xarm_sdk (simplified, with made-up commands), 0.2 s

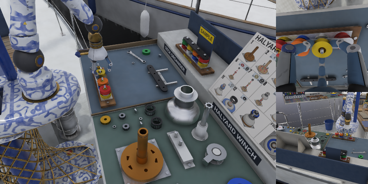R 344 51 933, 0 -1 -100, 64 77 -1, 46, tips 0 -30 146, 26 16 146, -28 16 146. Base. Camera 178 -838 1577, 29 69 -66, 92 -38 1
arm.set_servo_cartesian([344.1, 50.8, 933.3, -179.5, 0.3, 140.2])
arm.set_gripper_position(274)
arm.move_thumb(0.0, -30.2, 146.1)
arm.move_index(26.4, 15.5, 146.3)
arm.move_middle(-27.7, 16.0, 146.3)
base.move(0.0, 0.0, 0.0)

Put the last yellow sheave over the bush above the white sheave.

arm.set_servo_cartesian([343.8, 50.3, 923.2, -179.6, 0.3, 140.2])
arm.set_gripper_position(185)
arm.move_thumb(0.0, -19.6, 142.5)
arm.move_index(12.6, 7.2, 141.1)
arm.move_middle(-13.7, 8.5, 141.6)
base.move(0.1, 0.0, 0.0)
